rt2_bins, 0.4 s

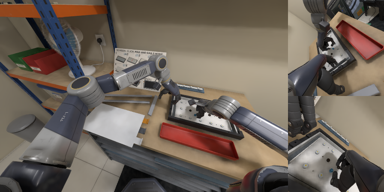R 461 -337 40, 6 -2 -100, 94 -35 6, 9, tips 17 30 107, 18 64 108, 6 43 74, -10 40 66, -22 39 60. L 514 -155 109, 19 12 -98, 29 94 17, 70, tips 14 -4 125, 23 -89 125, 6 -89 125, -10 -40 66, -22 -39 60. Base. Camera 117 -5 512, 73 -2 -68, -3 -100 0

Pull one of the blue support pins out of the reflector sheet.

0 127 128 121 128 128 128 231 128 128 128 128 128 128 128 128 128 128 128 128 128 128 128 128 128 128 128 128 128 68 128 128 128 128 128 128 128 128 128 128 128 128 128 128 128 128 128 128
